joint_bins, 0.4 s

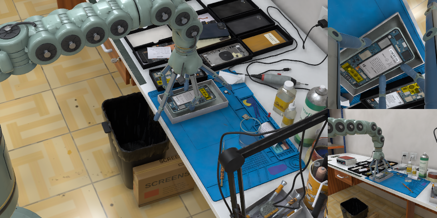R joints 8 28 -4 1 1 30 -93, 686 -23 35, 5 0 -100, -5 100 0, 72, tips 0 -43 191, 116 -38 184, 26 35 191, -24 33 191, -133 -43 170. Torso joints 52. Camera 134 -1015 1158, 30 62 -72, 91 -41 3

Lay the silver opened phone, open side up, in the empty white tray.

127 132 128 124 125 130 129 80 128 128 128 128 128 128 128 128 128 128 128 128 128 128 128 128
